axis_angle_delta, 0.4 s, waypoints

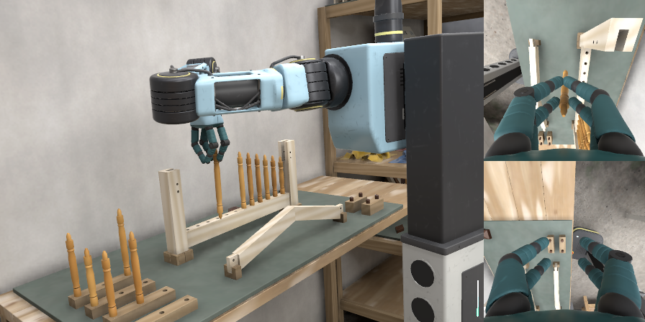R 372 -370 313, 0 0 -100, -97 -26 0, 43, tips 19 -30 131, 19 30 131, -19 30 131, -19 -30 131. L 367 323 288, -1 0 -100, 97 25 -1, 0, tips 19 5 131, 19 -8 130, -19 -14 131, -19 14 131. Base. Camera -686 858 485, 84 -50 -18, -52 -85 -8

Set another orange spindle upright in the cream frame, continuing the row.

right position: 0.0 0.0 0.0; rotation: 0.96 0.28 0.03 0.1; gripper: 4.4; thumb: 0.0 0.0 0.0; index: 0.0 0.1 0.0; middle: 0.0 0.1 0.0; ring: 0.0 -0.1 0.0
left position: 8.1 -7.8 -0.4; rotation: -0.30 -0.95 0.07 0.6; gripper: 0.0; thumb: 0.0 -0.2 -0.2; index: 0.0 0.3 -0.1; middle: 0.0 0.4 -0.1; ring: 0.0 -0.5 -0.2
base: 0.0 0.0 0.0
